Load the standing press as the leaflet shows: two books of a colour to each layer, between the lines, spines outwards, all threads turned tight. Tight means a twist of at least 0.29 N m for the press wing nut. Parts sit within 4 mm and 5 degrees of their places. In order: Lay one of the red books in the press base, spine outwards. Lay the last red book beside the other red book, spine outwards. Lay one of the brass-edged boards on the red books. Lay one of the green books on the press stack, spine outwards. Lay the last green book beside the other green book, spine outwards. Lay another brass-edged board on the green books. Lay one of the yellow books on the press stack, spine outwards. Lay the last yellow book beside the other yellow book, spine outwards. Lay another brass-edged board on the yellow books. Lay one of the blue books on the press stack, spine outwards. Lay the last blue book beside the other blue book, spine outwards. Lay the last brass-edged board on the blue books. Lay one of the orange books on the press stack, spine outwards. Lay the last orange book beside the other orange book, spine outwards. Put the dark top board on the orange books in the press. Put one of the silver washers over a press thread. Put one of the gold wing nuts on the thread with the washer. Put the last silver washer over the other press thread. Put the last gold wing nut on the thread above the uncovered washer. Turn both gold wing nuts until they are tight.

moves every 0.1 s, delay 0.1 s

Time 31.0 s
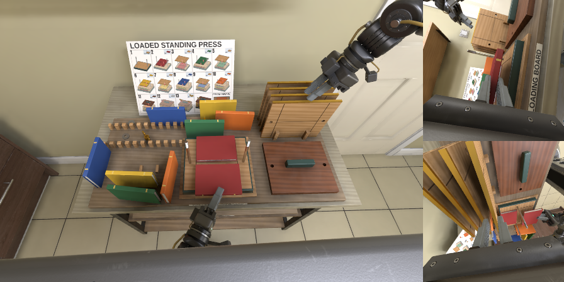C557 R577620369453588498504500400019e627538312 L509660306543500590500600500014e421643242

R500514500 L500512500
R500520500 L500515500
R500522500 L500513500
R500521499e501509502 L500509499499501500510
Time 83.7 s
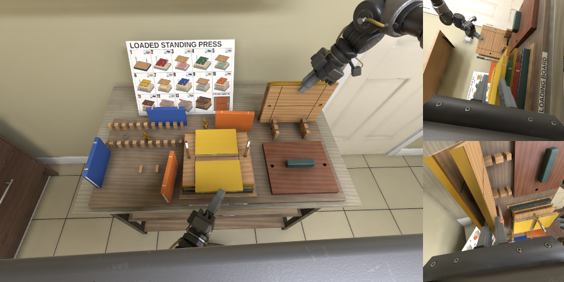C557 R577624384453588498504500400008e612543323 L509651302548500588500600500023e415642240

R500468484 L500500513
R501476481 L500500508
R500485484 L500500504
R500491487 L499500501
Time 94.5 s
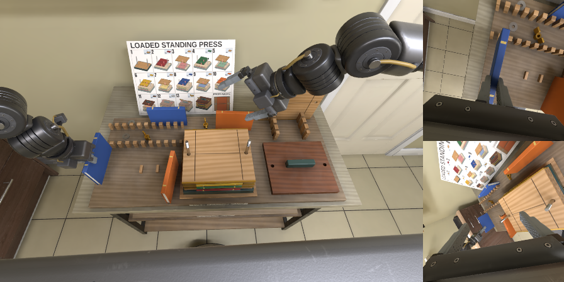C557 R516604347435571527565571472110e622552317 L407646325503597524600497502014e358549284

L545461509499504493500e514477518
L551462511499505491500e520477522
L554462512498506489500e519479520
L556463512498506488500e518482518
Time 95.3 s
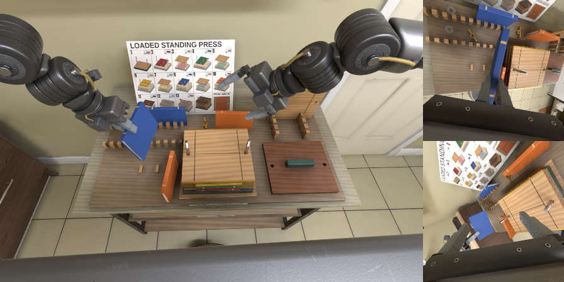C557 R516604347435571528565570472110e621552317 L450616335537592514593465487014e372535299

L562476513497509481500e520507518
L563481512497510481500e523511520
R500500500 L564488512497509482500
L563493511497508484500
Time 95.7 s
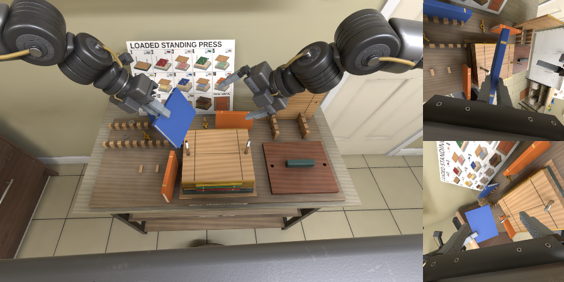C557 R516604347435571528565570472110e622552317 L476608340560580504578442477014e381539307

L555499510498507487500
L546502508499506490500
L531502505499503493500
L519501502500502495500e511508506
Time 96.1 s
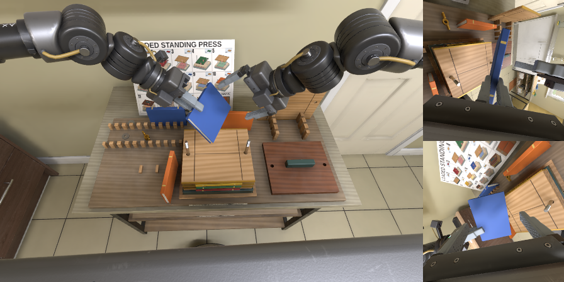C557 R516604347435571528565570472110e621552317 L495608343571570496567431473014e392547314

L507500501e504503502
Le501500500
hold
L500500500
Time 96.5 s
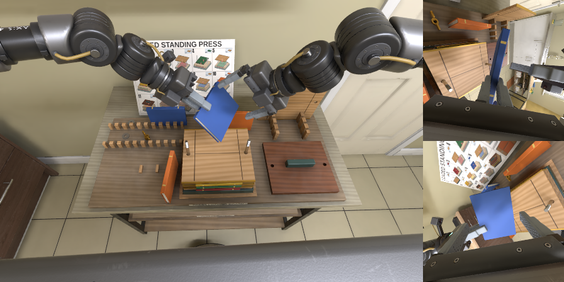C557 R516604347435571528565570472110e622552317 L497608344572569495565430472014e394547315

hold
R499501500
R497504501
R492509503
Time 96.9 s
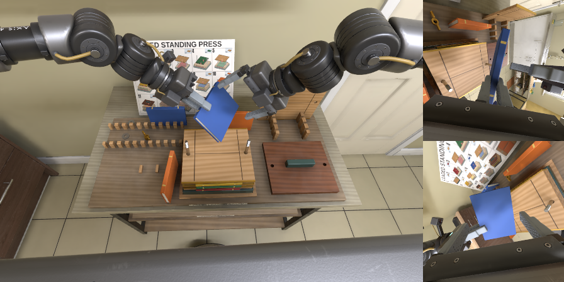C557 R515604347435571528565570472110e621552317 L497608344572569496566430472014e393547315

R487514505
R483518507499500501500 L500500500500500499500
R482520507
R485517506
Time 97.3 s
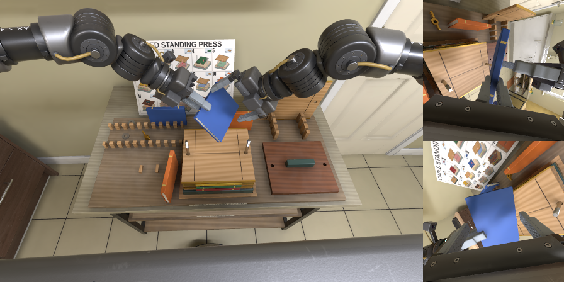C557 R509611350435571527565571471110e615558321 L498608344573569496565429472014e393547315

R490511503
R494506502501500501484
hold
R499501500
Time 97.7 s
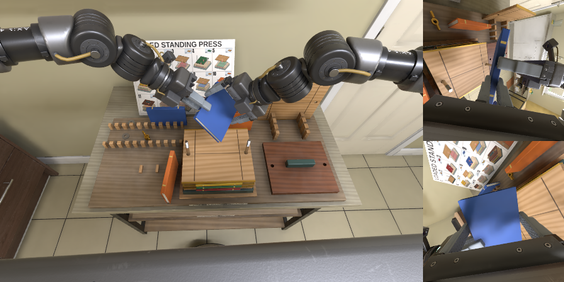C557 R506615351434570527564571472105e613561322 L497608344572569496566430472014e393547315

hold
R499500500
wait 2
L500498499500500500520
hold
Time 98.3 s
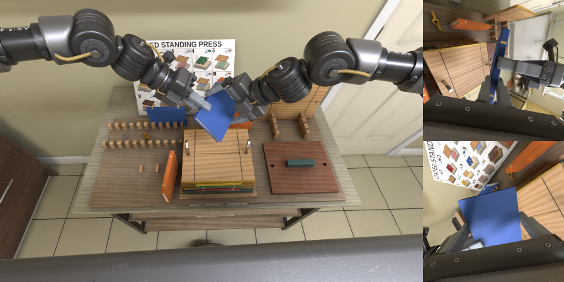C557 R506615351434570527564571472105e613561322 L497608344572569496566430472014e394547315

hold
L499500500
hold
hold
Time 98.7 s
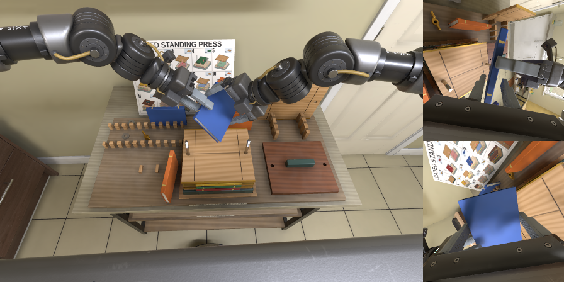C557 R506615351434570527564571472105e613561322 L497608344572569496566430472034e393547315

R501500500 L497498500
R503502500499501499500 L495496500
R504505500497504498500 L490494503501502500500
R505507500495508497500 L485495506504505501500
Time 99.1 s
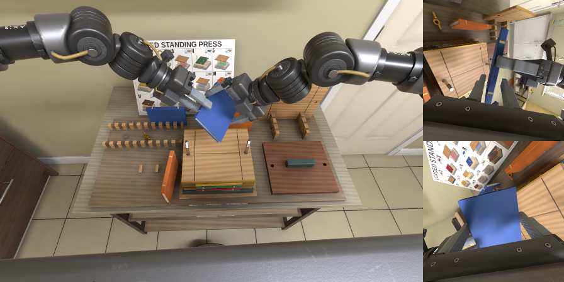C557 R507616351435571527565571471105e613561322 L496607344572569496566430473034e392546315

R505510501492512495500 L479498512507509502500
R505513502490516493500e480488511 L475504517510512503504
R503516503488519491500e472483516 L474512523513516504500
R502518505486521489500e463486518 L474518527516520505500e511487505
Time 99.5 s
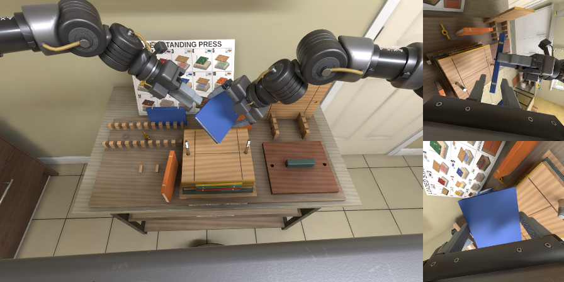C557 R509621352446579529562561451105e605557326 L487607350569572494563436456034e391543314

R500522506485522489500e458492517 L474524529518521506500
R498524507485523489500 L475524531519521506500
R498528506485523489500 L476528530518521506500
R497527505486523489500 L475529530518521506500
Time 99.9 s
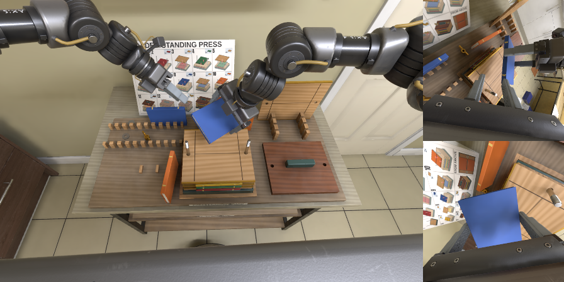C557 R509630354468592525550538422105e587555332 L476617362561579493549455425038e398540317

R497526500486523489500e454502508 L474532530518521506500
R498522495486522490500e457493506 L475534530518521506500
R500516490486521491500e462486504 L476535529518521506500
R502510486488519492500e469485502 L478535526517519506500e518520507
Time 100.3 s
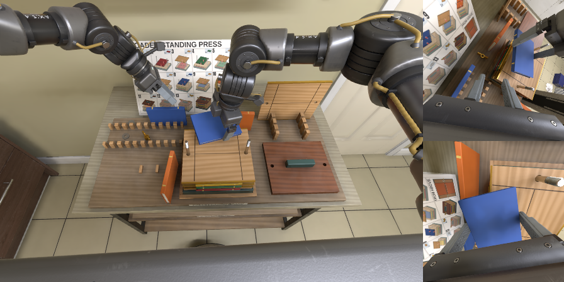C557 R508641354489599512525515404105e570554334 L466630374553585496525480405038e407543321

R503506483490516493500e476487501 L481531522514515505500e514523505
R503503485493512495500e484490500 L486526516510511504500e511524503
R502501490496507497500e491491500 L491517510507507502500
R501502495498503499500e495493500 L496511504504503501500
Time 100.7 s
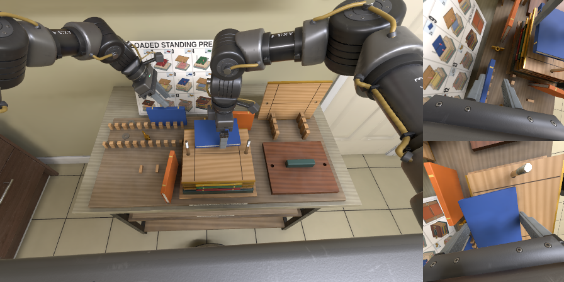C557 R509643349499600501506501400105e564550334 L459641382548588500507497400038e412550322

L499504501
hold
L501500500500500500500
L500500500
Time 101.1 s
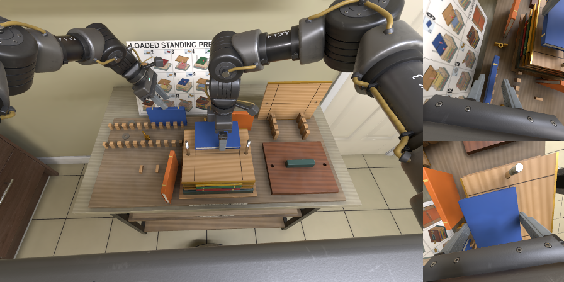C557 R509644347500600500504500400105e562548334 L458644383547588502504500400038e412553323

hold
R499504501 L500502499
R499512503 L500506499
R499518504501500500500 L500514500
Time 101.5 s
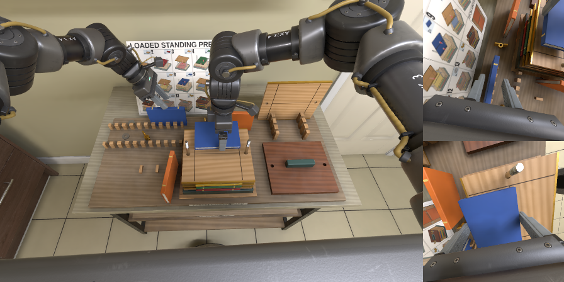C557 R509644348500600500504500400105e562549334 L458644383547588502504500400038e412553322

R499518502 L500522500
R500512501500500500510 L500524500
R500506500 L500518500
L500511499500500500469
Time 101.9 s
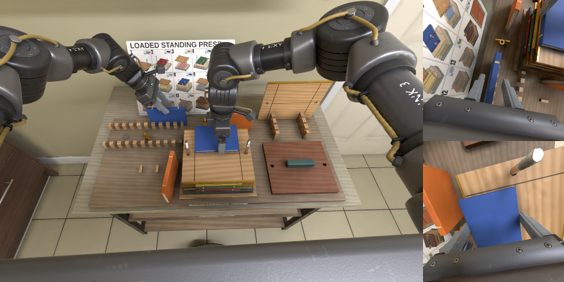C557 R509651348500600500504500400107e560554334 L458652383547588502504500400038e415559323

L500505499
R501497500 L500502500
R501493500
R500490500
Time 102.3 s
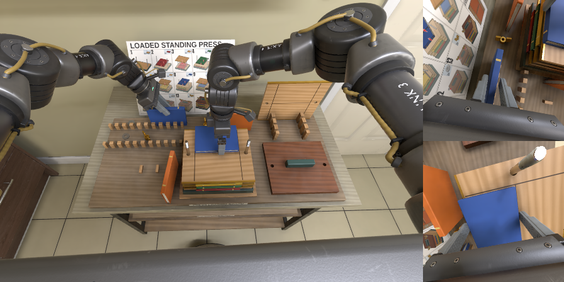C557 R509651349500600500504500400110e561553334 L458655383547588501504500400014e416562323

R500489500
R504485502500500501500
R510478505500500502500
R519472511500500504500 L500498500
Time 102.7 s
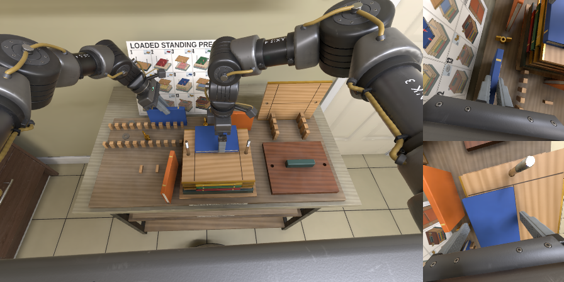C557 R510645349499600500504500400110e564549335 L458655383547588501504500400014e416562323

R528468516500499505500 L500494500
R537466522500499507460 L501487500
R545468526500499509460e556478490 L501478499501500500500
R549471528500500511460 L501471495503500499500
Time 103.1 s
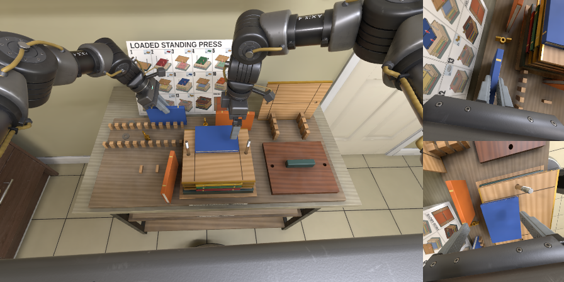C557 R522633357491600500505500400110e583541332 L458652383547588502504500400014e414558322

R550473529500500512460 L501466490505501497500
R550475530499500512460 L502467481510502495500
R550479531499500512460 L504470472515503493500
R550482532499500513460 L505473463520503491500
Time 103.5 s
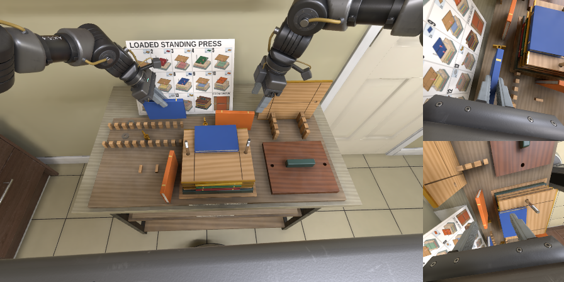C557 R539623367476597499505500400063e599537328 L458640379549587508503508400014e402550319

R550487532500500513470 L507475457523504489500
R550492532500501511500 L509477453525504487500
R550499532499501508500 L510477452526505487500
R543503530499501506500 L512478453526504487500
